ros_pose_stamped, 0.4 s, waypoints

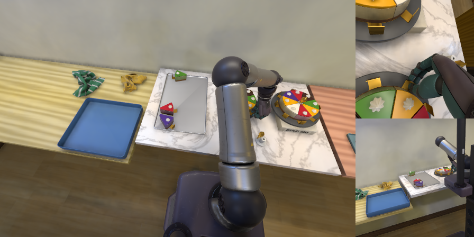R 554 -193 38, 25 26 -93, -67 -65 -36, 3, tips 15 39 124, 23 57 125, 6 57 125, -10 43 56, -22 42 50. Base. Camera 12 164 740, 53 8 -85, 15 -99 0
pose: {position: {x: 0.5539, y: -0.1935, z: 0.0380}, orientation: {x: -0.906, y: 0.381, z: -0.063, w: 0.172}}
gripper: {position: 0.0035}
thumb: {thumb_x: 0.0146, thumb_y: 0.0386, thumb_z: 0.1243}
index: {index_x: 0.0234, index_y: 0.0572, index_z: 0.1249}
middle: {middle_x: 0.0061, middle_y: 0.0570, middle_z: 0.1247}
ring: {ring_x: -0.0103, ring_y: 0.0430, ring_z: 0.0556}
little: {little_x: -0.0221, little_y: 0.0420, little_z: 0.0504}
base: {forward: 0.0000, left: 0.0000, turn_left: 0.000}

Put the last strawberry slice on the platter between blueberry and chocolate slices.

pose: {position: {x: 0.5538, y: -0.1927, z: 0.0496}, orientation: {x: -0.908, y: 0.377, z: -0.062, w: 0.172}}
gripper: {position: 0.0061}
thumb: {thumb_x: 0.0146, thumb_y: 0.0367, thumb_z: 0.1244}
index: {index_x: 0.0234, index_y: 0.0570, index_z: 0.1249}
middle: {middle_x: 0.0061, middle_y: 0.0571, middle_z: 0.1247}
ring: {ring_x: -0.0104, ring_y: 0.0410, ring_z: 0.0616}
little: {little_x: -0.0216, little_y: 0.0399, little_z: 0.0550}
base: {forward: 0.0000, left: 0.0002, turn_left: 0.000}
